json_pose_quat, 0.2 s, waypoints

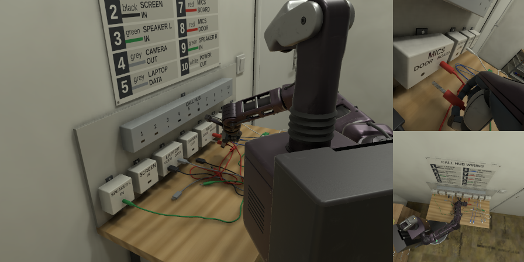R 654 -48 919, 16 22 -96, 81 -59 0, 4, tips 15 27 90, 15 49 92, 5 38 53, -9 37 46, -19 36 42. Base. Camera -316 246 1422, 90 -17 -40, -21 -98 -5
{"arm": {"position": [0.654, -0.048, 0.919], "rotation": [0.064, -0.883, -0.450, -0.121], "gripper": 0.004, "thumb": [0.015, 0.027, 0.090], "index": [0.015, 0.049, 0.092], "middle": [0.005, 0.038, 0.053], "ring": [-0.009, 0.037, 0.046], "little": [-0.019, 0.036, 0.042]}, "base": [0.000, 0.000, 0.000]}

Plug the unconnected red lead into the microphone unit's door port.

{"arm": {"position": [0.666, -0.034, 0.918], "rotation": [0.054, -0.889, -0.441, -0.109], "gripper": 0.001, "thumb": [0.016, 0.038, 0.086], "index": [0.017, 0.038, 0.085], "middle": [0.005, 0.038, 0.052], "ring": [-0.009, 0.036, 0.046], "little": [-0.018, 0.035, 0.043]}, "base": [0.000, 0.000, -0.001]}
